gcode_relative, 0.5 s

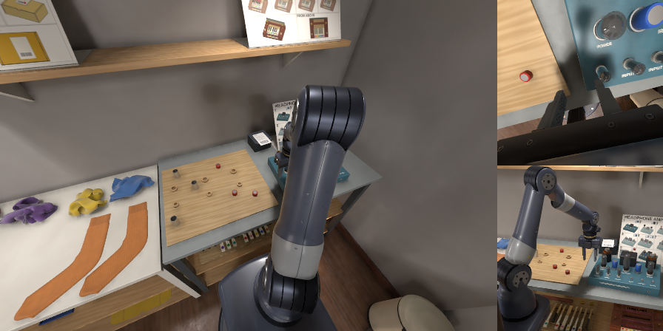R 428 -224 990, 0 0 -100, -2 -100 0, 47. Base. Camera 15 122 1567, 65 -26 -72, -37 -93 0

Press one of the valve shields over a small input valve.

G91 G1 X3.6 Y121.1 Z-8.4 A0.3 B-0.2 C0.8 S46.8
